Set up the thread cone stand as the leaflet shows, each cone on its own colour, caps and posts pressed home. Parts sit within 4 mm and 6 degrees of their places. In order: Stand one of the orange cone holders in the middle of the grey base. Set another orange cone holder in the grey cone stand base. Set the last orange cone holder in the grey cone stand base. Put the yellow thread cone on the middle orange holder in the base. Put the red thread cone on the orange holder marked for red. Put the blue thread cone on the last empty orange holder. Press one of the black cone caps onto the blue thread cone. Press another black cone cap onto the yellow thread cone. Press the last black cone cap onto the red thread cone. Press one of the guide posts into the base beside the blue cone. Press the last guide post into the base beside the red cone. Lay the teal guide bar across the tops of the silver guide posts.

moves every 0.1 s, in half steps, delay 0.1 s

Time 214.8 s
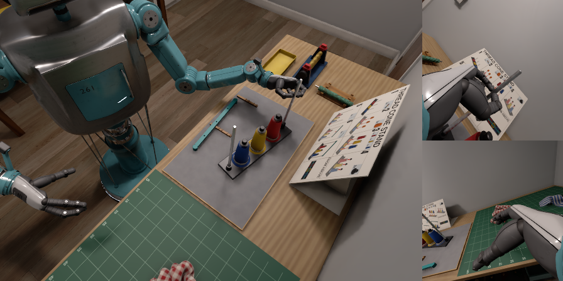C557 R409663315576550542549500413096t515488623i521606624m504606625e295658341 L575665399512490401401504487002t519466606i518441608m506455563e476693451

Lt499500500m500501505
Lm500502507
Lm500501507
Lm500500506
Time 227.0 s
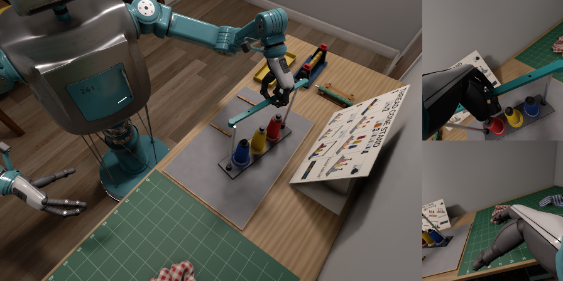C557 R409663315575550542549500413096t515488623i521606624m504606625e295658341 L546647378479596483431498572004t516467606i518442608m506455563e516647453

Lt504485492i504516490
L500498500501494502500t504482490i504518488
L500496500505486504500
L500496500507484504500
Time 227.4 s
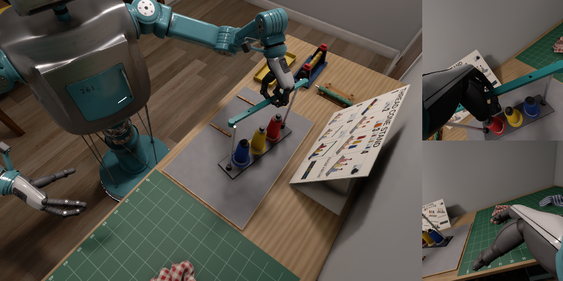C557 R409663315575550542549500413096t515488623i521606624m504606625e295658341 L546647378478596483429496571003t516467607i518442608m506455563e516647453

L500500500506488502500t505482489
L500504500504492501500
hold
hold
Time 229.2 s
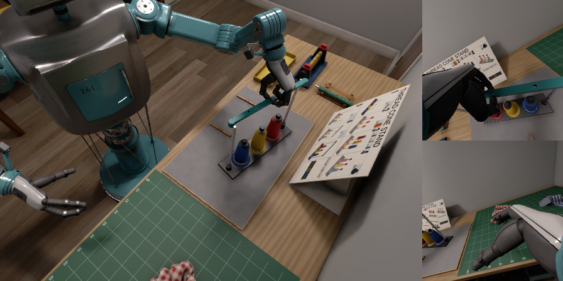C557 R409663315575550542549500413096t515488623i521606624m504606625e295658341 L546647378474596489416483551003t513467607i518442607m506455563e517643449

L500502500503492503500
Lt510481487
hold
hold
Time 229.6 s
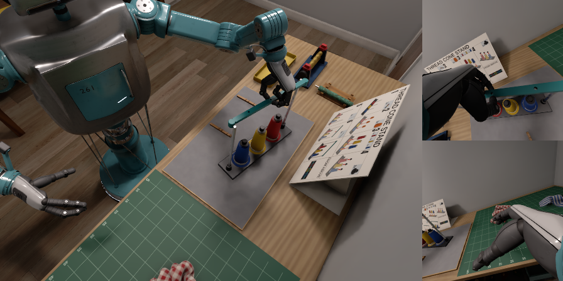C557 R409663314576550542549500413096t515488623i521606624m504606625e295658341 L546647378472596491415480548003t513467607i518442607m506455563e518640448

L500500500494506498500t510482488i503515492
L502500501488516499500t511484489i503513493
L501500502486520498500t510485490i502512494
L501500502486520498500t510486491i502511495
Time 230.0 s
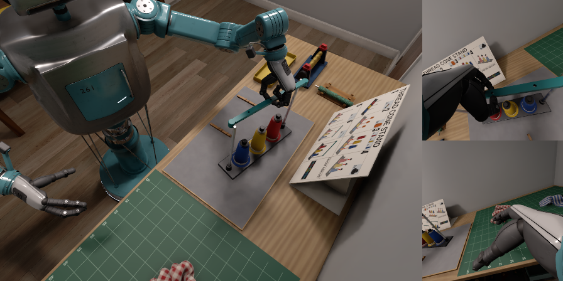C557 R409663315576550542549500413096t515488623i521606624m504606625e295658341 L546647378472595488419483556003t514467607i518442608m506455563e518641450

L500500500486520498500t509487491i502511495
L500500500486520498500t508488492i502510495
L499500502486520498500
L501500502486520498500t505489493
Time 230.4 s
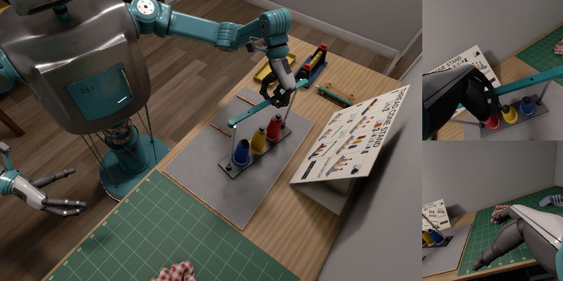C557 R409663315575550542549500413096t515488623i521606624m504606625e295658341 L546647378471594482430492571004t519467606i518441609m506455563e517644455

L502500501486520498500t504489494
L500500500488518499500
L500492500492512500500
L500484500496506499500
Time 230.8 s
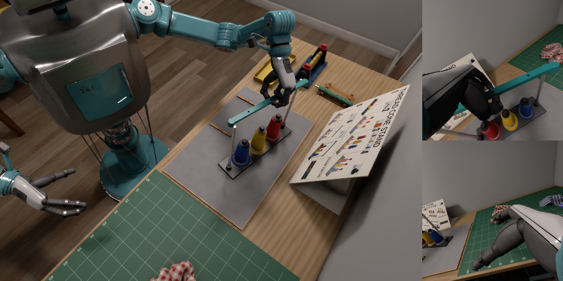C557 R409663315575550542549500413096t515488623i521606624m504606625e295658341 L546647378470593478439499579004t520467606i518441609m506455563e517646456

L500478500
L500480500t501490495
L500486500
hold
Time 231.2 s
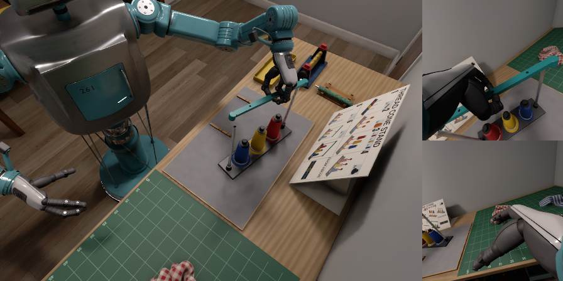C557 R409663315575550542549500413096t515488623i521606624m504606625e295658341 L546643378470593478441500580004t521467606i518441609m506455563e517644455

hold
hold
L498500499504500495500
L498500499505500489500
L498498499508500486500t501490495
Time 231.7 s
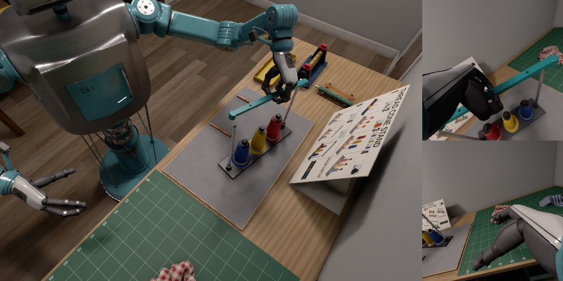C557 R409663315575550542549500413096t515488623i521606624m504606625e295658341 L546643378471593479440500580004t520467606i518441609m506455563e517644455

L498498499509500484500
hold
L500500500501498496500
L499500502500494500500
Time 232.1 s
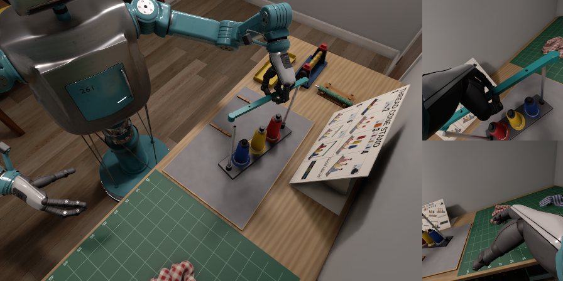C557 R409663315576550542549500413096t515488623i521606624m504606625e295658341 L546643378480597484441501581004t520467606i518441609m506455563e518643455

L499500502500492500500
L502502501500490500500
L502502501500490500500
L502502501500492500500
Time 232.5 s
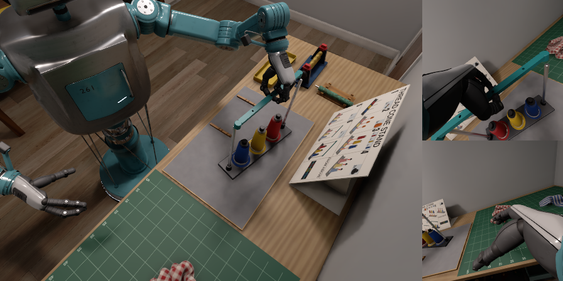C557 R409663315576550542549500413096t515488623i521606624m504606625e295658341 L546643378481597482436501577004t521467606i518442608m506455563e517643455

L501502502500494500500
Lt499490495
hold
hold
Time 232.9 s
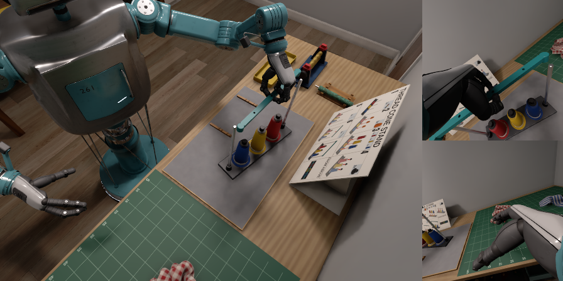C557 R409663315575550542549500413096t515488623i521606624m504606625e295658341 L547643378482597482433501574004t521467606i518442608m506455563e517644456

hold
hold
hold
hold
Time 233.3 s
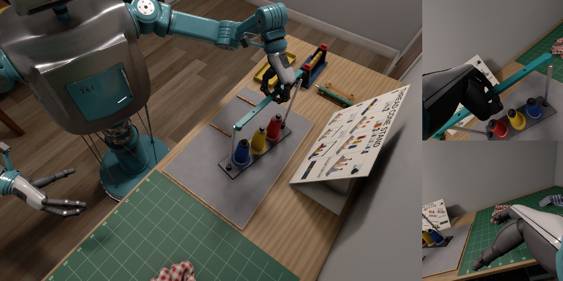C557 R409663315575550542549500413096t515488623i521606624m504606625e295658341 L547643378482597482433501574004t520467606i518442608m506455563e517644456

hold
hold
hold
hold
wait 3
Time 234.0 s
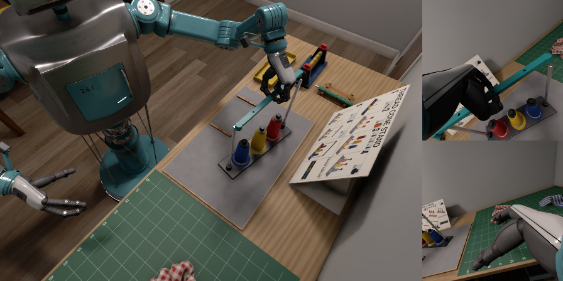C557 R409663315575550542549500413096t515488623i521606624m504606625e295658341 L547643378482597482433501575004t520467606i518442608m506455563e517644456

Lt499490495
hold
hold
hold
hold
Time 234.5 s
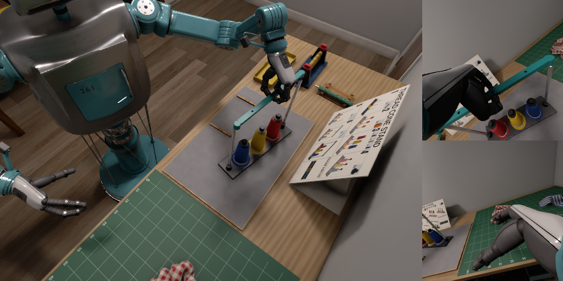C557 R409663315575550542549500413096t515488623i521606624m504606625e295658341 L547643378482597482433501575004t519467606i518442608m506455563e517644456

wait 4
L499502498499500502500
L499504498498500501500
L501504498498500501500
hold
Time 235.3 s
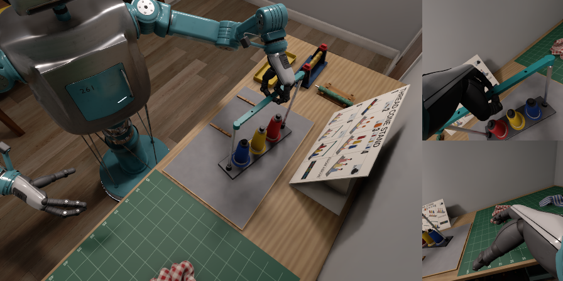C557 R409663315575550542549500413096t515488623i521606624m504606625e295658341 L546644378481596481433501575004t519467606i518442608m506455563e517644456

hold
hold
L499502502500502500500
L499502502500504500500t499491495
L500500500500506500500
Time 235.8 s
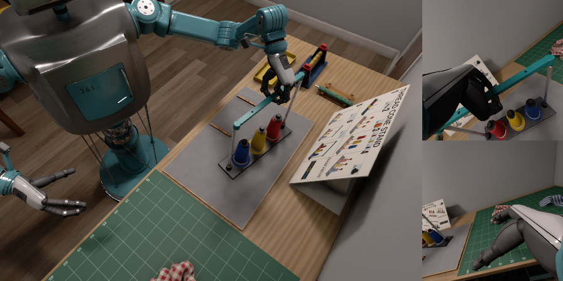C557 R409663315576550542549500413096t515488623i521606624m504606625e295658341 L546644378480596481434502575004t519467606i518442608m506455563e517644456

L500500500
L500500500500504500500
hold
L500500500500500500500
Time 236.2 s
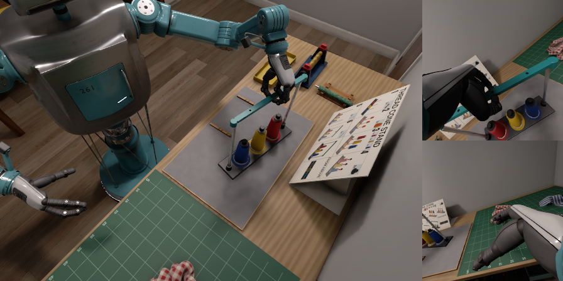C557 R409663315575550542549500413096t515488623i521606624m504606625e295658341 L546644378480596481436502577003t518467606i518442608m506455563e517644456

L500500500
hold
L497498503
L491498508499500502500
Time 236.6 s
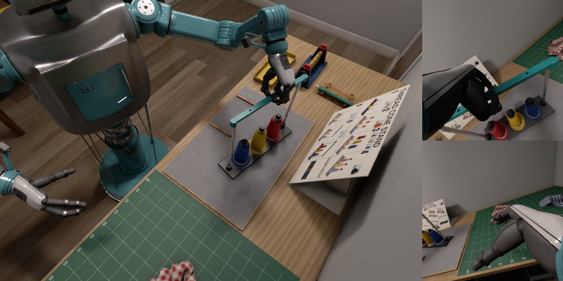C557 R409663315575550542549500413096t515488623i521606624m504606625e295658341 L546644378480596481436502577003t518467606i518442608m506455563e517644456

L491500510
L496502507497500503500
L499502502497500503500t500492496i502509495
L500502500t499496497i501506497
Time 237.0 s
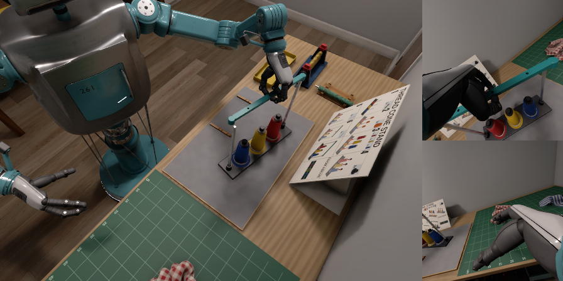C557 R409663315575550542549500413096t515488623i521606624m504606625e295658341 L545644379478595480436502577003t518467606i518442608m506455563e517645458

Lt499497498
Li501506497
hold
hold
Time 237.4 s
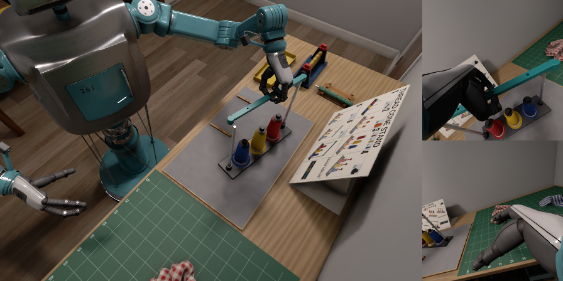C557 R409663315575550542549500413096t515488623i521606624m504606625e295658341 L545645379478595480436501577004t517467606i518441609m506455563e517645458

L503500497500496500500
L504500493500494500500
L505500491500492500500
L506500493500492500500
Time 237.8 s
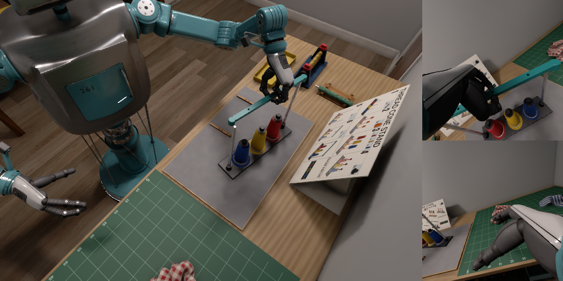C557 R409663315575550542549500413096t515488623i521606624m504606625e295658341 L546645378478595479434501575004t517467606i518441609m506455563e517645458

hold
hold
hold
L500498500i501505497
L500496500t501498499i501505498m500501501
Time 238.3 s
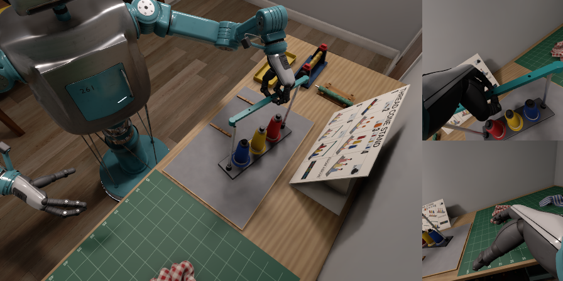C557 R409663315576550542549500413096t515488623i521606624m504606625e295658341 L546645378479595479432501573004t517467606i518441609m506455563e517645457

L501496498501494498500m500501502
L501498498501490498500i500504498m500501502
L500498500500490500500t500499499m500500502
L500500500500490500500m500500502
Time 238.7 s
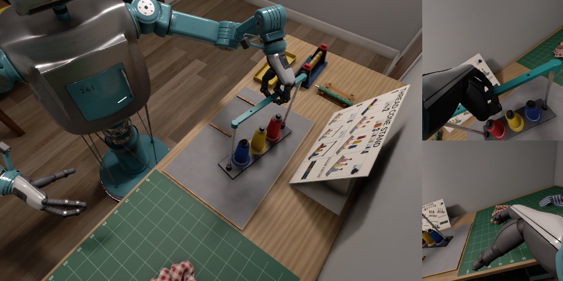C557 R409663315575550542549500413096t515488623i521606624m504606625e295658341 L546644377481596478429502571004t518467607i518441609m506456564e517645457

L500500500500494500500i501504498m500500502
Lm500500502
hold
hold
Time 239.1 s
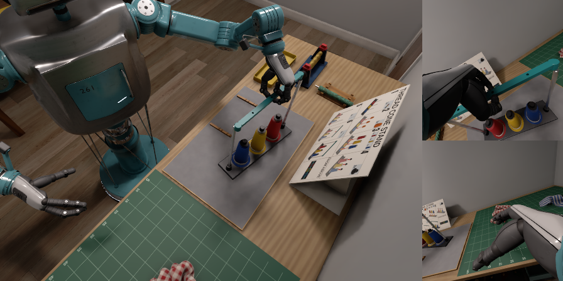C557 R409663315575550542549500413096t515488623i521606624m504606625e295658341 L546644377481596477426502568004t518467607i518441609m506456567e517645457

L499496502500502500500
L499496502500504500500
L499496502500506500500
L500498500500508500500
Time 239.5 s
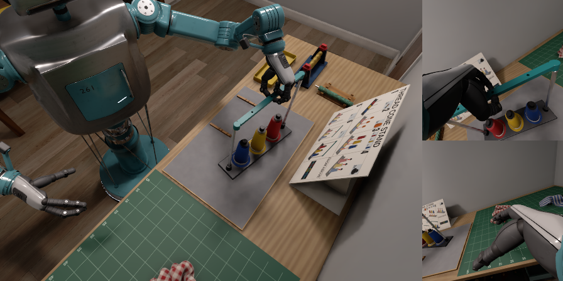C557 R409663315576550542549500413096t515488623i521606624m504606625e295658341 L546644378481596477427502569004t518467607i518441609m506456567e517645457

L500500500500508500500
L500500500500508500500
hold
hold
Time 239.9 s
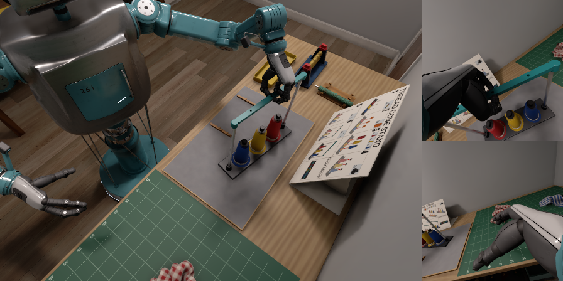C557 R409663315575550542549500413096t515488623i521606624m504606625e295658341 L546643378480596479431502573004t518467607i518441609m506456567e517644457

hold
L501502498499498502500
L502502499497496503500
L502504499
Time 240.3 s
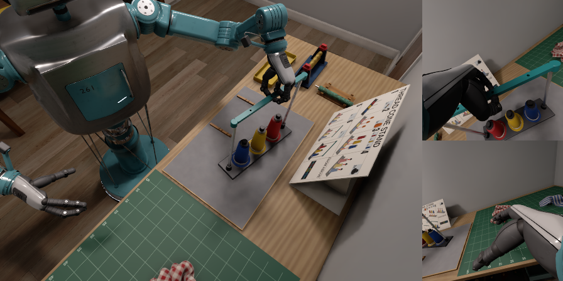C557 R409663315576550542549500413096t515488623i521606624m504606625e295658341 L546643378479595478431501573004t518467607i518441609m506456567e517644456

L500504500499498502500
L500506500
L500508500
L500506500
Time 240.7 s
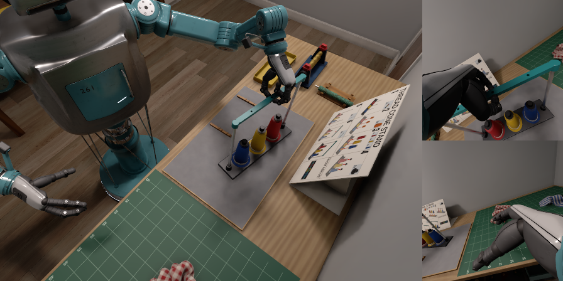C557 R409663315576550542549500413096t515488623i521606624m504606625e295658341 L546644377478595477430501571004t518467607i518441609m506456567e517645457

hold
hold
L499508502
L499514502
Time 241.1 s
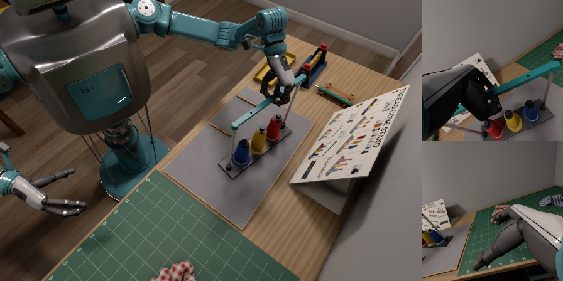C557 R409663315576550542549500413096t515488623i521606624m504606625e295658341 L546645377478595477430501571004t518467607i518441609m506456567e517646457

L499514502
L500512500
hold
hold
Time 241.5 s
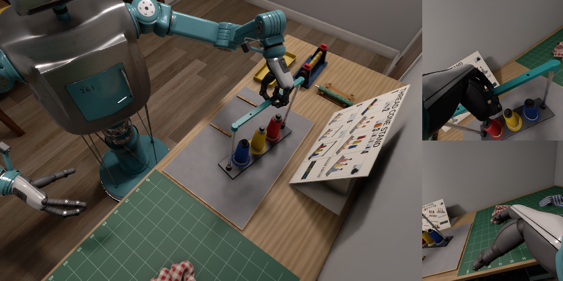C557 R409663315576550542549500413096t515488623i521606624m504606625e295658341 L546648378478595477430501571004t518467606i518441609m506456567e516647458

hold
L500502500i500502499
Lt499500500i500501500
Lt500501500i500499500
Lt500502500i500498500
Lt500503500i500498500
Lt500503500i500497500
Lt500503500i500496500
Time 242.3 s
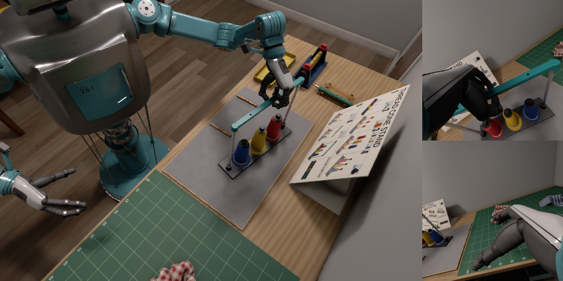C557 R409663315575550542549500413096t515488623i521606624m504606625e295658341 L546649378478595477430501571008t518470606i518438609m506456567e516647459

Lt500501500i499497499m500501503
Lm500501505
Lm500500505
Lm500500504
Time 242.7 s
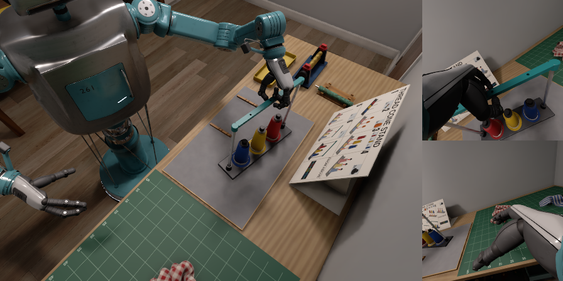C557 R409663315576550542549500413096t515488623i521606624m504606625e295658341 L546648378478595477430501571011t518472606i517435608m506457571e516647459

hold
hold
hold
L502494501t500502500i500498500m500500501
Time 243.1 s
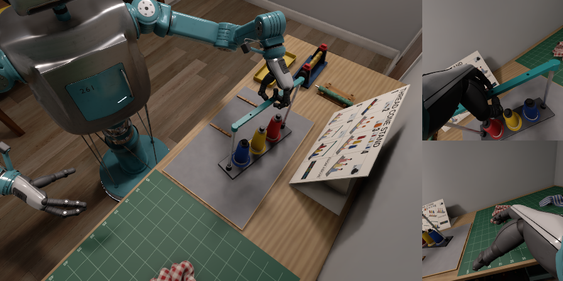C557 R409663315576550542549500413096t515488623i521606624m504606625e295658341 L546648378478595477430501571011t518472606i517435608m506457573e516647459

L503486503
L505476506t499504500i499496500
L505468512500498500500t499502500i499498500
L502464536498492501500t499504500i499496500
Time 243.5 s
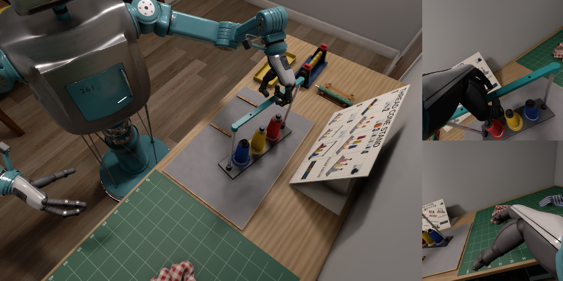C557 R409663315576550542549500413096t515488623i521606624m504606625e295658341 L547645378478595477430501571015t517475606i517431608m506457574e517646458

L495466561493484504500t500502500i500498500
L489482582490476507500t500505500i500495499e489496595
L481498588488472507500t500502500i500498499e478502612
L477512585488472507500t499505500i499495499e467520599
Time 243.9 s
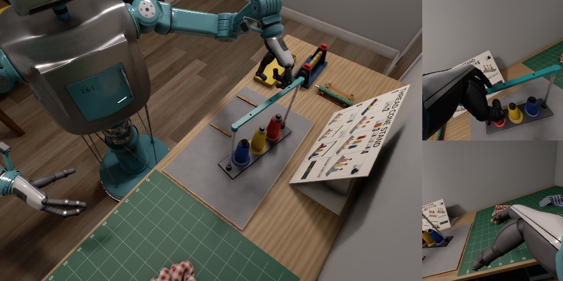C557 R409663315576550542549500413096t515488623i521606624m504606625e295658341 L546639392479593469421502561021t517479606i517427608m506457574e516644469

L478520577487472509500t499502500i499498500e461544570
L483536566489472509500t499506502i499494502
L486552556489472509500t500503500i500497500
L490568547487470509500t499506506i499494506
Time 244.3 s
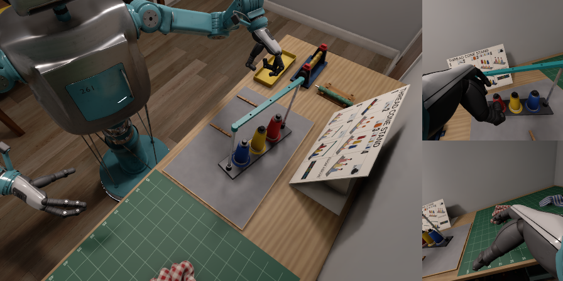C557 R409663315576550542549500413096t515488623i521606624m504606625e295658341 L542644406482588456410503544029t516484607i516422608m506457574e509652485

L493578538487470509500t500502502i500498502
L494578529491474508500t499505507i499495507
L494566521494478507500
L496540513494486505500
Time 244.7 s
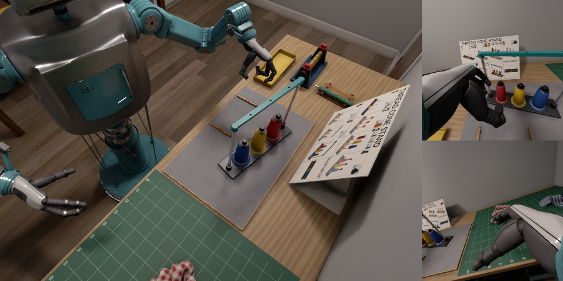C557 R409663315575550542549500413096t515488623i521606624m504606625e295658341 L540659413487583446403501525036t515488613i515417614m506457574e495671487

Lt500501501
hold
hold
hold
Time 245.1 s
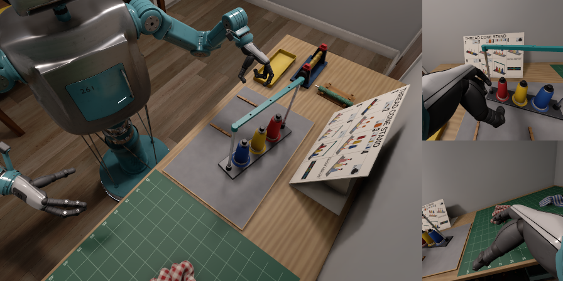C557 R409663315575550542549500413096t515488623i521606624m504606625e295658341 L540662414488582444402500521039t515490615i515415616m506457574e491676487

hold
hold
hold
hold
